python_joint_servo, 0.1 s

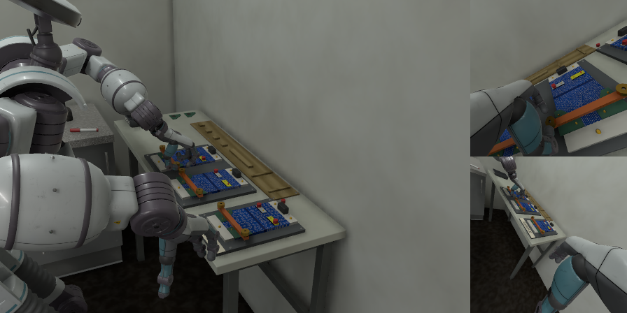R joints 97 132 -86 134 120 -46 -47, 296 -532 196, 0 0 -100, 83 56 0, 119, tips 21 -14 152, 30 130 154, 6 130 155. L joints 105 65 -108 137 29 -74 95, 545 219 36, -1 -1 -100, -99 -14 1, 17, tips 24 -32 134, 25 -85 136, 9 -54 93. Torso joints 463. Base. Camera 41 -1286 824, 39 82 -42, 91 -42 2
right.servo_j([1.686, 2.311, -1.494, 2.331, 2.095, -0.801, -0.824])
right.gripper.move(0.119)
right.move_thumb(0.021, -0.014, 0.152)
right.move_index(0.030, 0.130, 0.154)
right.move_middle(0.006, 0.130, 0.155)
left.servo_j([1.838, 1.130, -1.889, 2.395, 0.507, -1.297, 1.658])
left.gripper.move(0.017)
left.move_thumb(0.024, -0.032, 0.134)
left.move_index(0.025, -0.085, 0.136)
left.move_middle(0.009, -0.054, 0.093)
torso.move(0.463)
base.move(0.000, 0.000, 0.000)

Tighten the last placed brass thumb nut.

right.servo_j([1.687, 2.312, -1.493, 2.331, 2.097, -0.801, -0.825])
left.servo_j([1.790, 0.999, -1.830, 2.384, 0.579, -1.652, 2.036])
left.move_thumb(0.024, -0.033, 0.133)
left.move_middle(0.009, -0.055, 0.092)
